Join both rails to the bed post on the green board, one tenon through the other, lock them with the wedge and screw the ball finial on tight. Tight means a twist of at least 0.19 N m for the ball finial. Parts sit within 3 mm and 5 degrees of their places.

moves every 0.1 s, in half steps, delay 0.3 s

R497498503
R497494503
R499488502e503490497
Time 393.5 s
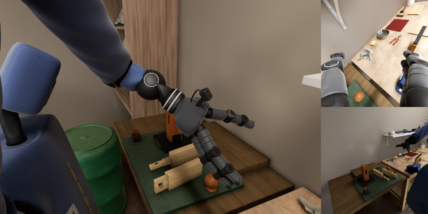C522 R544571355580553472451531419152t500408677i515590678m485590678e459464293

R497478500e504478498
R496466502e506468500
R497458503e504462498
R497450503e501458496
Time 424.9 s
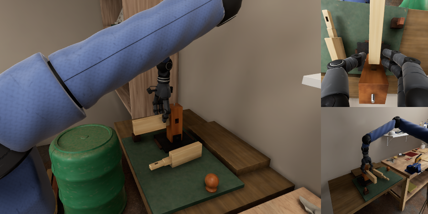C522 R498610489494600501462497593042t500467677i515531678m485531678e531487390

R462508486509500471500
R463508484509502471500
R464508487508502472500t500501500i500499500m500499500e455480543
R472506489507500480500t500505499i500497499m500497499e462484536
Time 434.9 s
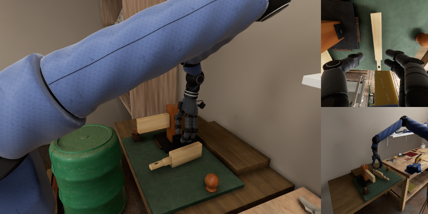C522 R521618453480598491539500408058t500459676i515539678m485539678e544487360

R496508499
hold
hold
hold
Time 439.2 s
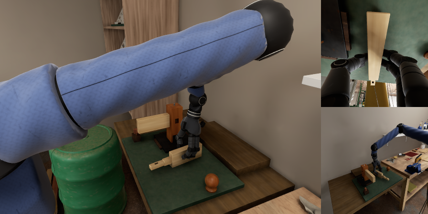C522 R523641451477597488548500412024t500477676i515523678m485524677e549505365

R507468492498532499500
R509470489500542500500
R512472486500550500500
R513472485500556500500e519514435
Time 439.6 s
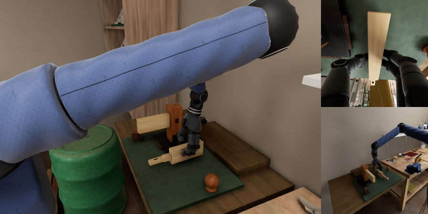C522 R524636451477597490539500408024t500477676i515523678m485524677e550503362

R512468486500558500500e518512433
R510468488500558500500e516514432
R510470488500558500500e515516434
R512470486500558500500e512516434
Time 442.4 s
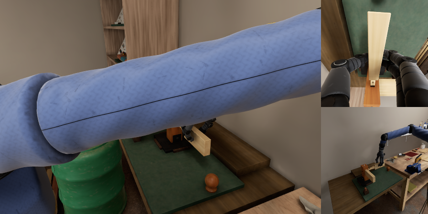C522 R535614446490597523407499464024t500477676i515523678m485524677e557509321

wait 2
R496498502
R495498503499500502500
R495498506
R495498506
R493496508
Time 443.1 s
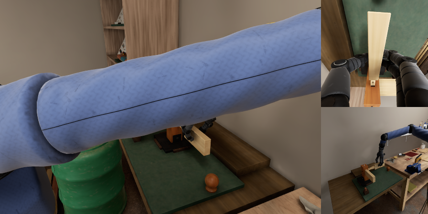C522 R535614447490597523407499464024t500477676i515523678m485524677e557508322

R493496508
R492496509
R494496510
R494494510
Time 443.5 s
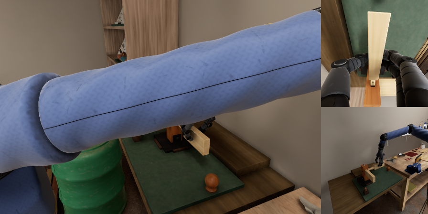C522 R534614448489597523407498464024t500477676i515523678m485524677e557509324

R494496510
R492496512
R492496512
R492496509
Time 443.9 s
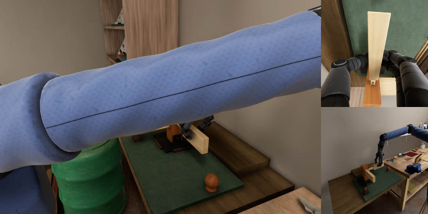C522 R534614450489597523407498464024t500477676i515523678m485524677e557509326

R492496509
R492494509
R494494510
R494496510
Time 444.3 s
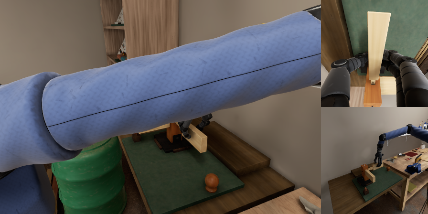C522 R532614453489597523407498464024t500477676i515523678m485524677e557509328

R492496512
R492496512
R492496509
R492496509e499498507
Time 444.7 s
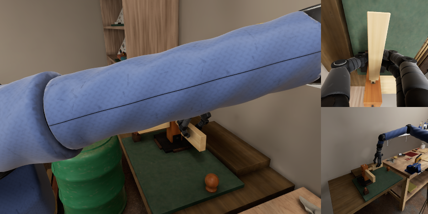C522 R532614455489597523407498464024t500477676i515523678m485524677e557509331

R494496510t500521492i500481493m500483495e499498507
R494496510e499500510
R494496510
R492496512
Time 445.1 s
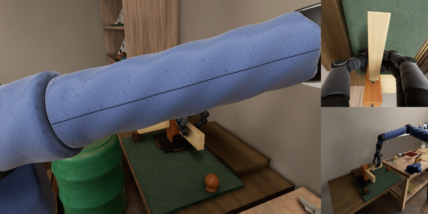C522 R531614457489597523407498464024t500477676i515523678m485524677e557508333

R491496511500502500500
R492496509
R494496510
R494496510
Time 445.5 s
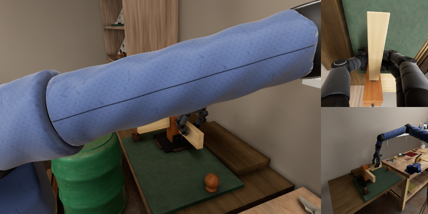C522 R530614460489597523407498464024t500477676i515523678m485524678e556508336

R494496510
R492496512
R492496512
R492496512
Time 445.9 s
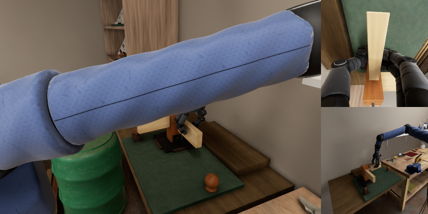C522 R529614462489597523407498464024t500477676i515523678m485524678e556508338

R494496510
R494496510
R494496510
R492496512
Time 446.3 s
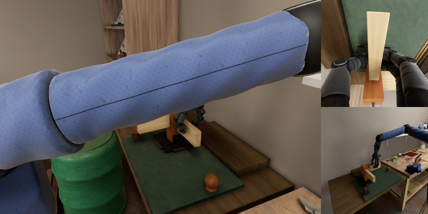C522 R528614464489597523407498464024t500477676i515523678m485524678e556508340

R492496512
R492496512
R494496510
R494496510
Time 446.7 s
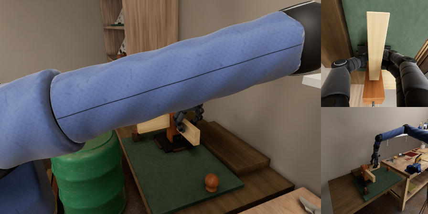C522 R527614466489597523407498464024t500477676i515523678m485524678e556508343

R492496512
R492496512
R492496512
R494496510
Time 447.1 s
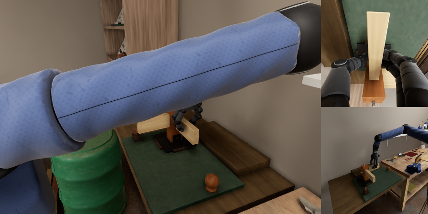C522 R526614469489597523407498464024t500477676i515523678m485524678e555508345

R494496510
R494496510
R492496512
R494496510
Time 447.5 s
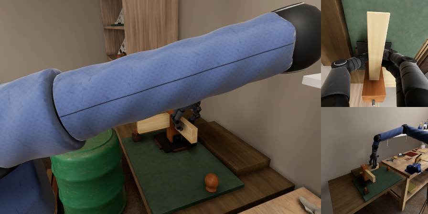C522 R525614471489597523407498464024t500477676i515523678m485524678e555508347

R497496500
hold
hold
hold
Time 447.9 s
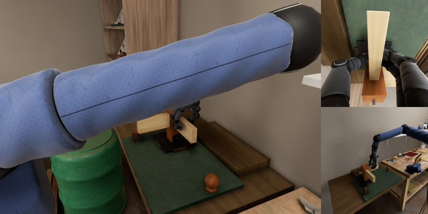C522 R525614472489597523407498464024t500477676i515523678m485524678e555508349

hold
hold
R497496500
hold
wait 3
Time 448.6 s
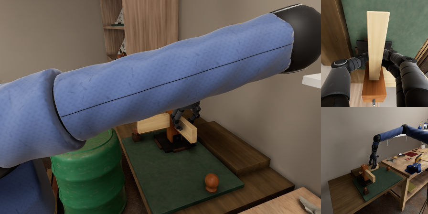C522 R525614472489597523407498465024t500477676i515523678m485524678e555508348

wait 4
Rt500512496i500488496m500489497
Rt500502499i500498499m500498499
Rt500499500i500501500m500501500
Rt500498500i500502500m500502500
Rt500497500i500503500m500503500
Rt500494500i500506500m500506500
Rt500492500i500507500m500507500
Ri500505500m500504500
hold
